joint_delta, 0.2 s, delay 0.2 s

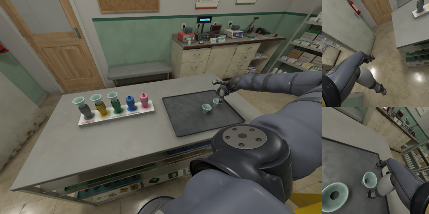R joints 56 111 -88 93 64 -34 61, 302 -737 78, 0 -1 -100, 56 -83 1, 81, tips 15 -1 124, 24 94 125, 7 95 126, -10 41 66, -21 39 59. L joints -29 69 73 118 85 -98 7, 349 506 295, 0 0 -100, -100 0 0, 96, tips 15 12 123, 21 -106 124, 4 -106 125, -13 -107 122, -28 -104 102. Torso joints 724. Base. Head -41 45. Camera 112 -53 579, 54 -46 -70, -65 -76 0

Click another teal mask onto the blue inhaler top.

R497484475489472522533485t500508500i500491500m500493500r500500500l500500500 B500500500
